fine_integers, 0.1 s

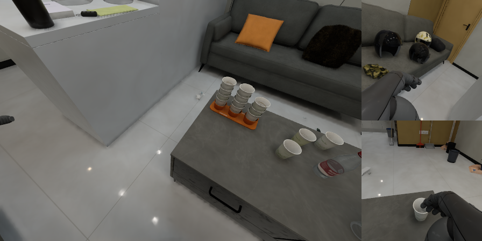R 140 -847 646, 16 -49 -86, -95 -32 0, 86, tips 15 -4 125, 21 97 126, 4 97 125, -12 98 121, -28 96 107. L 500 321 825, 80 22 -56, 27 -96 0, 96, tips 15 12 123, 21 -106 124, 4 -106 125, -13 -107 122, -28 -104 102. Base. Camera 326 -16 1031, 61 -14 -78, -14 -99 7
13990,-84674,64631,22464,-16046,6172,8557,1494,-366,12457,2127,9675,12554,383,9707,12521,-1233,9774,12134,-2755,9607,10652,50001,32080,82452,-26444,-3578,-14022,9600,1502,1199,12308,2112,-10566,12423,397,-10620,12530,-1257,-10690,12154,-2814,-10439,10221,0,0,0

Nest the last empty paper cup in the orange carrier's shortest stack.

9149,-87512,63075,21723,-16840,5948,8568,1500,-363,12460,2122,9684,12553,387,9727,12521,-1229,9793,12132,-2816,9850,10531,49985,32103,82465,-26447,-3588,-14022,9600,1502,1195,12310,2112,-10563,12425,397,-10616,12531,-1257,-10692,12153,-2814,-10437,10222,-7,1,-1
